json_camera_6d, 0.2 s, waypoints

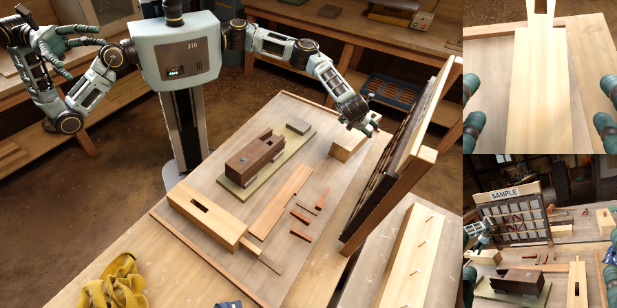R -366 -248 629, 91 34 -21, -40 81 -43, 112, tips 19 -66 131, 19 66 131, -19 66 131, -19 -66 131. L 487 -113 988, 49 13 86, 70 54 -48, 97, tips 19 57 131, 19 -57 131, -19 -57 131, -19 56 131. Base. Camera 807, 0 -66 -75
{"right": {"position": [-0.366, -0.248, 0.629], "rotation": [-0.027, -0.477, -0.879, -0.404, 0.809, -0.427], "gripper": 0.112, "thumb": [0.019, -0.066, 0.131], "index": [0.019, 0.066, 0.131], "middle": [-0.019, 0.066, 0.131], "ring": [-0.019, -0.066, 0.131]}, "left": {"position": [0.487, -0.113, 0.988], "rotation": [0.524, -0.834, -0.173, 0.696, 0.536, -0.478], "gripper": 0.097, "thumb": [0.019, 0.057, 0.131], "index": [0.019, -0.057, 0.131], "middle": [-0.019, -0.057, 0.131], "ring": [-0.019, 0.056, 0.131]}, "base": [0.000, 0.000, 0.000]}

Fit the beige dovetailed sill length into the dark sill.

{"right": {"position": [-0.366, -0.248, 0.628], "rotation": [-0.027, -0.477, -0.878, -0.404, 0.809, -0.427], "gripper": 0.112, "thumb": [0.019, -0.066, 0.131], "index": [0.019, 0.066, 0.131], "middle": [-0.019, 0.066, 0.131], "ring": [-0.019, -0.066, 0.131]}, "left": {"position": [0.489, -0.109, 0.994], "rotation": [0.521, -0.835, -0.175, 0.696, 0.535, -0.480], "gripper": 0.097, "thumb": [0.019, 0.057, 0.131], "index": [0.019, -0.056, 0.131], "middle": [-0.019, -0.056, 0.131], "ring": [-0.019, 0.056, 0.131]}, "base": [0.000, 0.000, 0.000]}
